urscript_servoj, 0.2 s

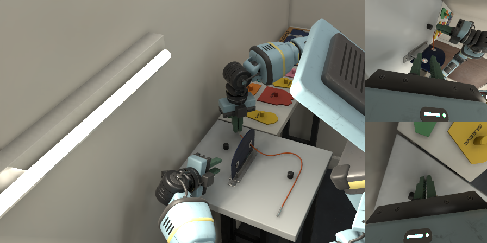R joints 140 24 -105 80 -74 84 -82, 594 -127 29, 0 1 -100, -70 -72 -1, 5. L joints 109 45 -71 87 -41 64 -157, 557 103 72, -13 -91 -38, -1 -38 92, 22. Torso joints 294. Base. Camera 123 891 969, 44 -65 -63, -86 -50 -9
servoj([2.4497, 0.4110, -1.8359, 1.3958, -1.2851, 1.4653, -1.4342]) # right
rq_move(244) # right
servoj([1.8949, 0.7847, -1.2396, 1.5269, -0.7087, 1.1206, -2.7358]) # left
rq_move(205) # left
set_torso([0.294])
set_base([0.000, 0.000, 0.0000])

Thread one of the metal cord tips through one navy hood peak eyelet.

servoj([2.4281, 0.4069, -1.8463, 1.3977, -1.3029, 1.4502, -1.4286]) # right
rq_move(255) # right
servoj([1.8725, 0.7738, -1.2432, 1.5763, -0.7287, 1.0636, -2.7183]) # left
